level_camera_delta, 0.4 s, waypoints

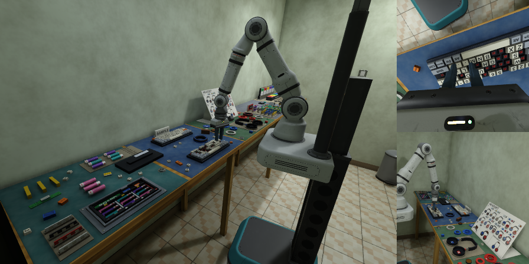R 135 444 1066, 0 100 -1, -77 0 -63, 25. Base. Camera 523, 1 36 93, 100 -3 0

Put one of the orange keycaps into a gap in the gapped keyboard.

R594514592500556499500
